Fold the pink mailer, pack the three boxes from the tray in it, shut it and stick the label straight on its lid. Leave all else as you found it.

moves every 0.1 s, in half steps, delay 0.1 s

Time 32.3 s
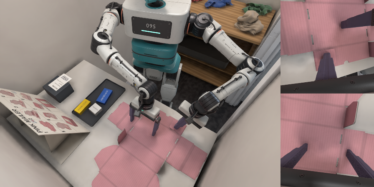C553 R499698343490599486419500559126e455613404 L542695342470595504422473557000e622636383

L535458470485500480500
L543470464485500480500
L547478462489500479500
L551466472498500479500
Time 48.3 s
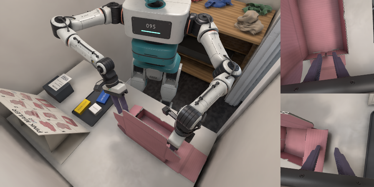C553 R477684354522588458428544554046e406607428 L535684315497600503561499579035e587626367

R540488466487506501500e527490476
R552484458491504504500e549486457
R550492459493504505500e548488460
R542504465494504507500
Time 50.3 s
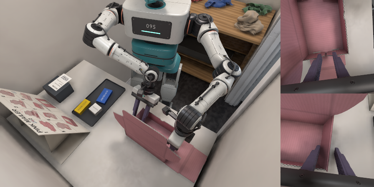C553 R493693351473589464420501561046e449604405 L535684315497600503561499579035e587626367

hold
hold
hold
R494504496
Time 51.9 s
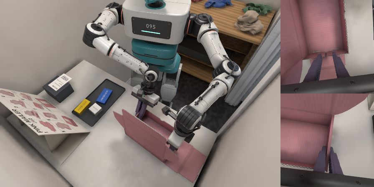C553 R493694352473590465421500561009e449604406 L535684315497600503561499579035e587626367

hold
hold
hold
hold
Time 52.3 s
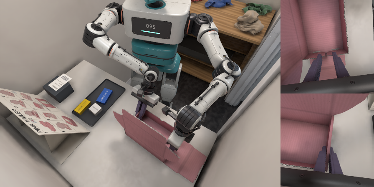C553 R493694352473590465421500561009e449604406 L535684315497600503561499579035e587626367

hold
hold
R499504492 L501514493
R497504493 L501490497498500501466
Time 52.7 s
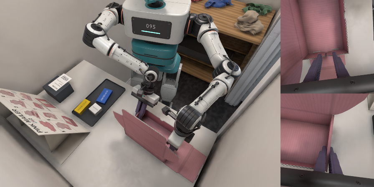C553 R493694352473590465421500561009e449604406 L535684315498600504561499579034e587626367

R496504495 L504472514
L505464533496498502500
L504478524498484501500
L499496509503470501500
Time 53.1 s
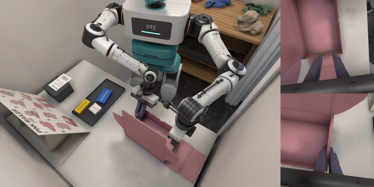C553 R492694351473590465420500560008e448604406 L536678319497600501557501582013e592625368

L498502501504466498500
L500502500502466499500
L500500500502464499500e503494501
L500502500502464499500
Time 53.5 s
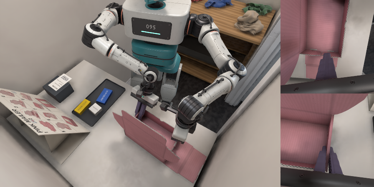C553 R492694351473590465420500560008e448604406 L536678319497600502533499594000e592625368

L499500498502464499500
L497502499502464499500
L498502501502464499500
L500502500500466500500
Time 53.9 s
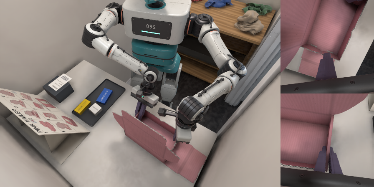C553 R492694351473590465420500560008e448604406 L536678319497600503505498600000e592625368

L502500499500466500500
L500500500502464499500
L500502500502464499500
L500502500502464499500
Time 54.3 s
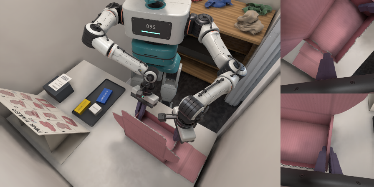C553 R492694351473590465420500560008e448604406 L536678319496600502478497598000e592626368

L500500500502464499500
L497500499502466499500
L499502498502466499500
L494502502502466499500
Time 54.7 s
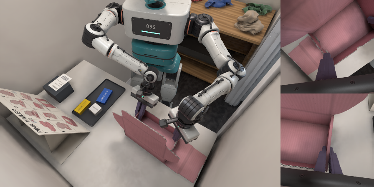C553 R492694351473590465420500560008e448604406 L536678319497600502453496588000e591627368

L461498517506472504500
L424494530511480511500e462496492
L408492535514482513500
L406492536515482515500
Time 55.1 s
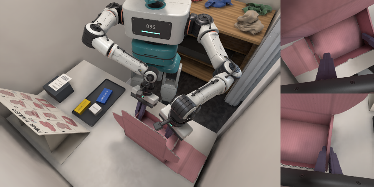C553 R492694351473590465420500560008e448604406 L522677324490599509438487577000e584627367

L407496537515484515500
L408500539515484515500
L409506541515484515500
L411510542513484514500
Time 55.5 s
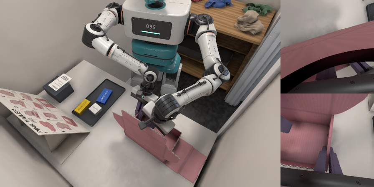C553 R492694351473590465420500560008e448604406 L502677333477596518431471567000e574630367

L416514549514482513500
L424516552514484513500
L453524533508490509500e496524506
L484530509e503514503
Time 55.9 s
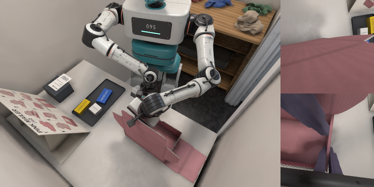C553 R492694351473590465420500560008e448604406 L487680343467591523427460556000e570636368

L501528497
L503532497
L503534497
hold
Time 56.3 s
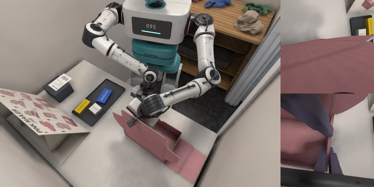C553 R492694351473590465420500560008e448604406 L486681343465591524428458555000e570636368

hold
R500512500500500500497 L503540497
R500520500500500500505 L503546497
R502526499 L501552497
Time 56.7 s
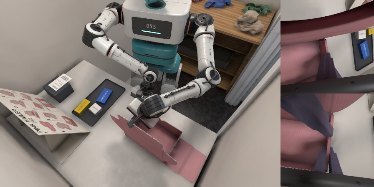C553 R492694351473590464420500561009e448604406 L486681343464590524428457555000e570636368

R500532500 L503560497
R502536499 L503562497
R502540499
R502540499504500498500
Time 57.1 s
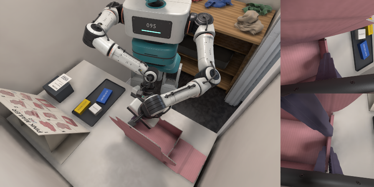C553 R492695351473589464420500560009e448605405 L486681343464590524429457555000e570637369

hold
hold
hold
hold
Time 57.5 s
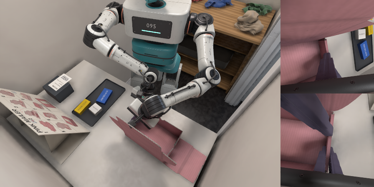C553 R492695351473589464421500561009e449606405 L487681343464590524429456555000e570637369

hold
R500538500 L501562497
R500542500 L501564497
hold
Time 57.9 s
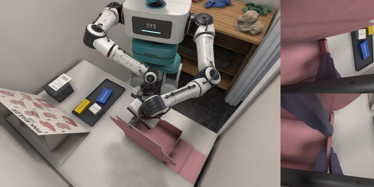C553 R492696351473589464420501561009e448606405 L487682343464590524429457555000e570637369

hold
hold
hold
hold
R499520498 L503518497
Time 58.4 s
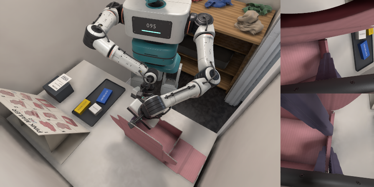C553 R492697351473589464421501561009e448606405 L487682343464590524429456555000e570637369

R499506498 L511480491497500493500
R500504500 L539468470490496491500
R496502500 L569470449485492491500
R479502507502496499500 L585488440485490489500
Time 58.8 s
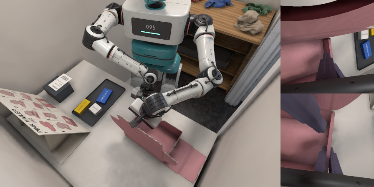C553 R492696351473590464420500560009e448606405 L495677337469593518424464555000e574633367

R460504513502492499500e459484511 L588496436484490487500e553478497
R450504515502492499500 L588500436484490487500
R451504517502492499500 L589502438486488487500
R452504516502490499500 L590508442486488487500
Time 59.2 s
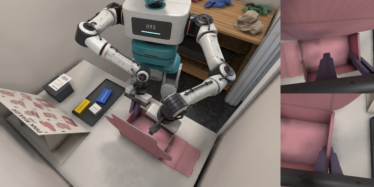C553 R482697354476589462416500555009e438603409 L514676323477597505417477551000e585630367

R450502515502492499500 L591514448484490487500
R450504515502492499500 L592528461484490487500
R452504514502492499500e454490524 L592542471486488487500
R450504515502492499500e455486528 L592552482486488487500
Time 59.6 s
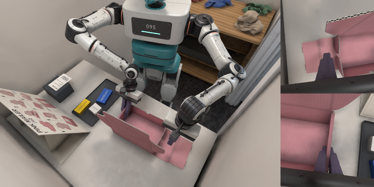C553 R472697358479589460412501548009e427601414 L534682314486599492412491546000e597631370

R450504515502492499500e453492529 L583552491486490488500e565514524
R451504517503490501500 L550534496491494493500
R454504515502492499500
R469504509502496499500 L500504500
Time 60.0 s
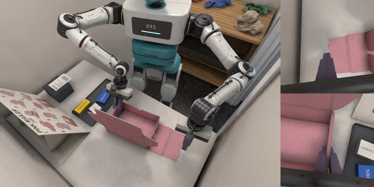C553 R461697361482589459409501541009e416599421 L546689313492598484409499542000e607633374

hold
hold
hold
hold
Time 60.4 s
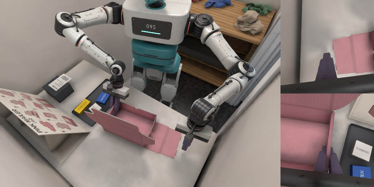C553 R460697361482589459409500541009e415599422 L546689313492598484409499542000e607633374

hold
L498500501
L497496503
L498496505
L501498502
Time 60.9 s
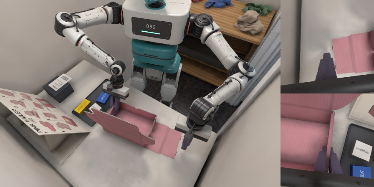C553 R460697361482589459409500541009e415599422 L546688313492598484409499542000e607633374

hold
hold
L499534507500498500500
L497564512500496500500
L498558510
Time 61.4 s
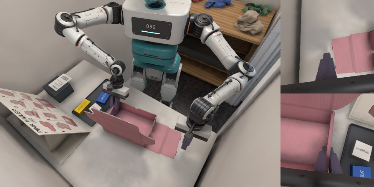C553 R460697361482589459409500541009e415599422 L546693315492598484409499541000e607636375

L495532504500498500500
L485514506
L478506509
L476504510
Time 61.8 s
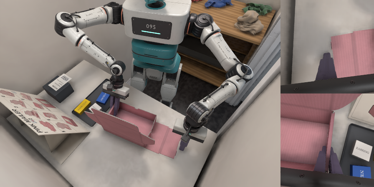C553 R460697361482589459409500541009e415599422 L545699316493598483408500539000e606638375

L482502508
L488492503
L489480505
L487470506
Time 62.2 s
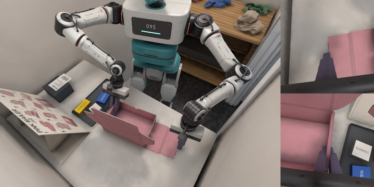C553 R459697361482589459409500541009e415599422 L543698316494598484408501539000e606637374

L485468506502502504500
L479470507509502516500
L474474511516502528500
L469480513523502534500
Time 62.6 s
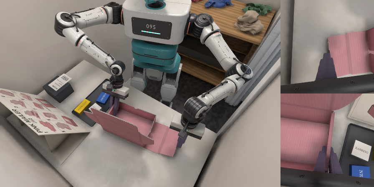C553 R459697362481589459409500541009e415599422 L541691317487598487408493540000e606636374

L463486516524502531500
L454504520519504520500
L449524524513504510500
L460526517e482508494
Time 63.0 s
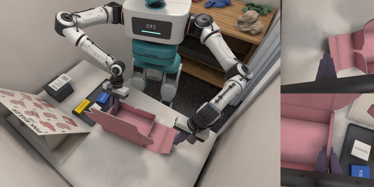C553 R459697362481589460409500542009e415599422 L534690320470595502412472538000e603638373

L469518513503500501540
L471496513502500506540
L472476512503500507540
L474472511501500513540
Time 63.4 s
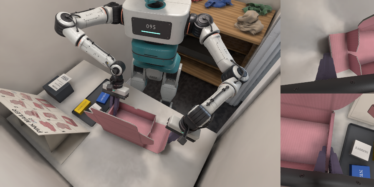C553 R459697362481589460409500542009e415599422 L528691323468595504413469538000e602638373

L475474508498498516537
L480480509497496519500
L478484509495496519500
L474490511494494518500
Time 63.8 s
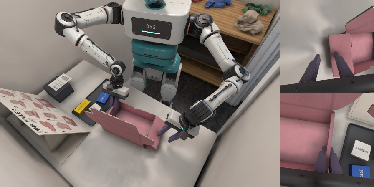C553 R459697362481590460409500542009e415599422 L523685325457590502416460536046e606640375

L469490513494494518500
L454484520492494512500
L441482525492494506500
L442492523493496503500
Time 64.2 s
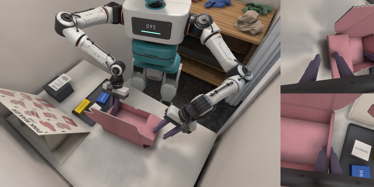C553 R459697362481590460409500542009e415599422 L515682329448585494419453535047e608642377

L453502518493496503500
L465506515490496498500
L472508512487498490500
L486514508483498481500
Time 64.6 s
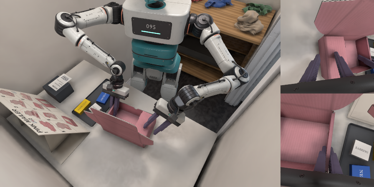C553 R459697362481590460409500542009e415599422 L506681333449585486418456536047e604643375

L498518510481496476500e477484486
L504526514479496472500
L507530517478498470500
L510534519478500468500
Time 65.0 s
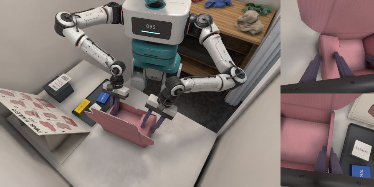C553 R459697362482590460409500541009e415599422 L505685335465589472411478539047e599641373

L516536517479498472500
L524534511488498481500
L530532504495500489500
L522520499
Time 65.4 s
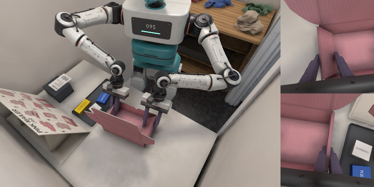C553 R460697362482590459409500541009e415599422 L509692339481590460408498539047e596642372

hold
hold
L500500500500500500461
hold
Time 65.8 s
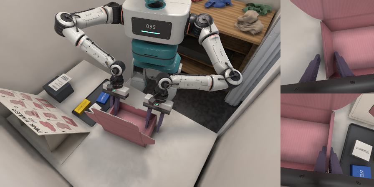C553 R460697362482590459409500541009e415599422 L511694339482590460408499540047e597642373

hold
hold
hold
hold
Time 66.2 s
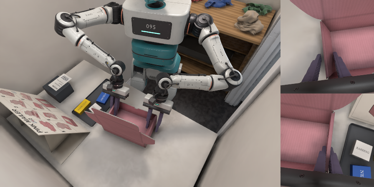C553 R460697361483590459409501541009e415599422 L510694339481590460408499540019e597642373

hold
hold
hold
hold
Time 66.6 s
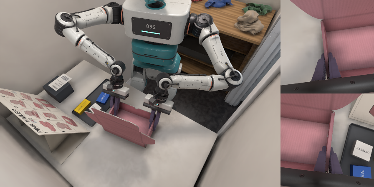C553 R460697361482590459409501541009e415599422 L511694339482590460408500540010e597642373

hold
hold
hold
L497498499
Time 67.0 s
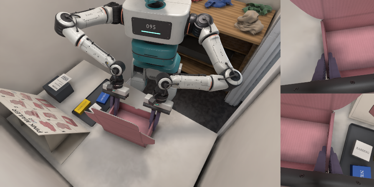C553 R460697361482590459409500541009e415599422 L511694339482590460408500540009e597642373

hold
hold
hold
R502502499502500499515 L498498501501500502497
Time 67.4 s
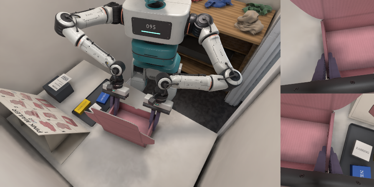C553 R460697361482590460409500541009e415599422 L511694338482590460408500540009e597642373

hold
hold
hold
hold
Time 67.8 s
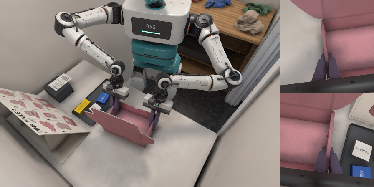C553 R460697362482590460409500541024e415599422 L511694339483590460408500540009e597642373

L500500500
R502488499
R499466498
R498450496
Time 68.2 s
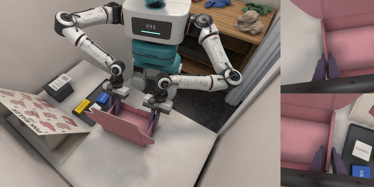C553 R460693361482590460409500541024e415598423 L511694338482590460408500540009e597642373

R498446496
R498446496e500466515
R498446496
R509454492501500497495
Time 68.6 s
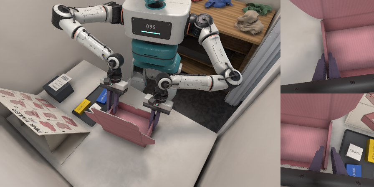C553 R459682360483590460409500541024e414591426 L511694338482590460408499540009e597642373

R524466481503498492500
R537480474504498489500
R544492470505498487495
R545496468506498484500
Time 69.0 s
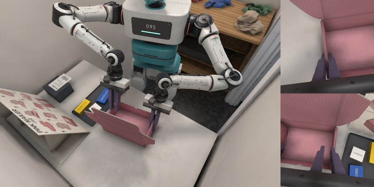C553 R467676355490592463409506540013e417591424 L511694338482590460408499540009e597642373

R545498468506496484496
R548500469506496484500e521516478
R551500467506496482497e523516477
R555498461507496480500e526524474
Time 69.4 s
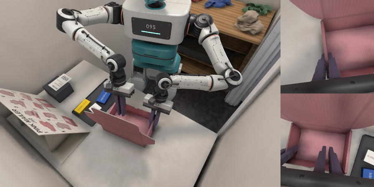C553 R477676348502595468409515538002e421595419 L511694338482590460408499540009e597642373

R561500454508496479497e533530471
R567502448509496476500
R574506438510494472500
R581510439511494469500
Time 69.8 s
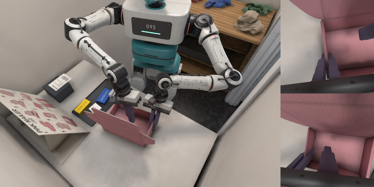C553 R492676337521595476412529537000e431604411 L511694339482590460408500540009e597642373

R589514449512496471500
R575518466508496477500
R536528487
R505534496 L498504501
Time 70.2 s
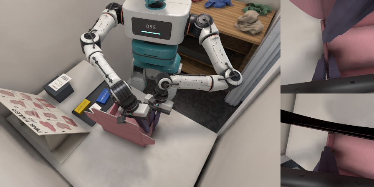C553 R507681329537591483416541536000e444615405 L511694338482590460408500540009e597642373

R497536499e498510501 L496510502
R497548499 L496516502500500500500
R497556499 L496524502
R497560499 L496530502
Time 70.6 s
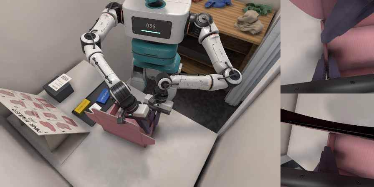C553 R506681329539590481417543536000e443615406 L511694338483590459408500540009e597643373

R497560499 L496534502
L496532502501500502505
hold
L496528502502500499500
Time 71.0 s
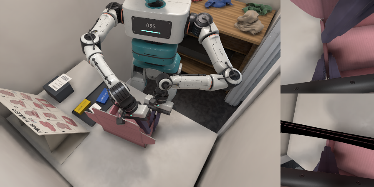C553 R506682329540590481417544535000e442616406 L511695338482589459408499540009e598643373

hold
hold
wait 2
R499558498 L496534502
R499562498 L496538502
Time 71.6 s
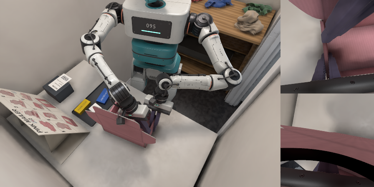C553 R506682329540590481417544536000e442616406 L511695338482589459408500540009e598644373

L496540502
hold
hold
hold
